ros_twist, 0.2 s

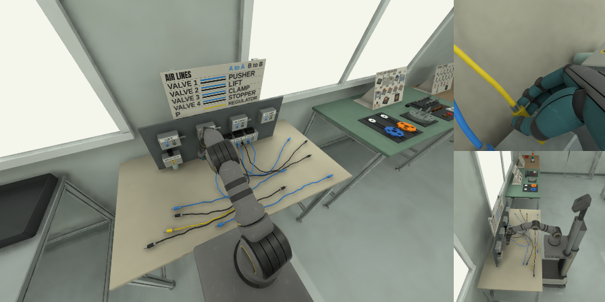R 626 -9 78, 34 -45 -83, 0 88 -48, 10, tips 13 29 104, 20 52 105, 5 52 105. Base. Camera 14 127 759, 64 -28 -72, -40 -92 0

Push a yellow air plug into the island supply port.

twist: {linear: {x: 0.004, y: 0.004, z: 0.009}, angular: {x: 0.00, y: 0.00, z: 0.00}}
gripper: {position: 0.000}
thumb: {thumb_x: 0.003, thumb_y: 0.035, thumb_z: -0.016}
index: {index_x: -0.006, index_y: -0.022, index_z: -0.009}
middle: {middle_x: -0.001, middle_y: -0.019, middle_z: -0.009}
cmd_vel: {linear: {x: 0.000, y: 0.000}, angular: {z: 0.00}}
